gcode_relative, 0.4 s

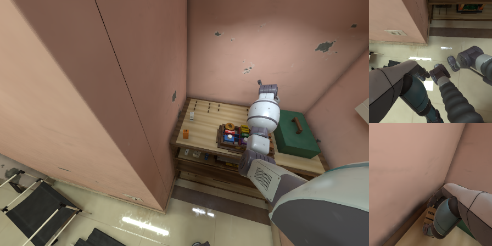R 645 -835 835, 33 -9 -94, -28 -96 0, 50, tips 22 23 153, 34 93 155, 9 93 155. L 74 144 673, -78 -5 -63, -63 -3 78, 119, tips 21 14 152, 30 -130 154, 6 -130 154. Base. Camera 169 -28 1477, 62 -24 -75, -36 -93 0

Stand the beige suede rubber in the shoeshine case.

T1 G91 G1 X-6.2 Y18.3 Z31.7 A0.1 B0.1 C4.7 S35.2
